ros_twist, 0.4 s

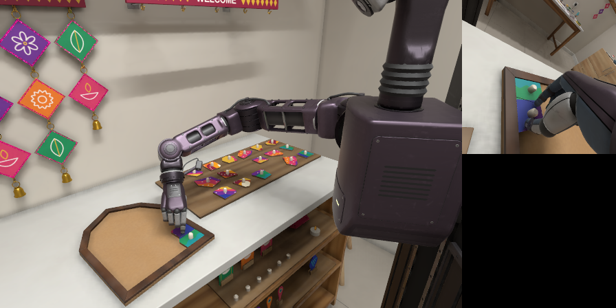R 487 -55 788, 0 4 -100, -45 89 3, 13, tips 12 21 105, 13 57 106, 6 36 62, -8 34 55, -18 33 50. Base. Camera 204 484 1255, 23 -88 -40, -97 -24 -3

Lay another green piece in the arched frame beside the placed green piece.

twist: {linear: {x: 0.007, y: -0.003, z: 0.060}, angular: {x: 0.00, y: 0.01, z: 0.00}}
gripper: {position: 0.015}
thumb: {thumb_x: 0.000, thumb_y: 0.000, thumb_z: 0.000}
index: {index_x: -0.001, index_y: 0.004, index_z: 0.000}
middle: {middle_x: 0.000, middle_y: 0.000, middle_z: 0.000}
ring: {ring_x: 0.000, ring_y: 0.000, ring_z: 0.000}
little: {little_x: 0.000, little_y: 0.000, little_z: 0.000}
cmd_vel: {linear: {x: 0.000, y: 0.000}, angular: {z: 0.000}}
